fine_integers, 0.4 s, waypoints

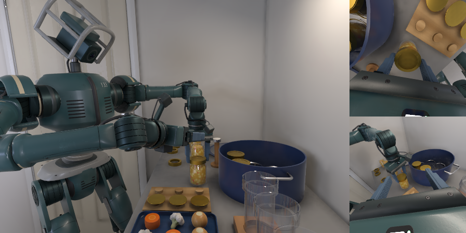R 515 61 243, -3 97 -23, 100 3 0, 90. L 444 229 100, 0 -1 -100, -65 -76 1, 65. Base. Camera 853 -400 392, -62 76 -17, 78 63 -4
51515,6117,24328,-13538,-13998,-10647,8982,44380,22894,9950,29411,-10822,16,6461,0,0,0

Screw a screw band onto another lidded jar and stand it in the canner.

51612,6123,24370,-13540,-13994,-10641,8982,44324,22896,9315,21811,-22423,60,5637,-4,4,2
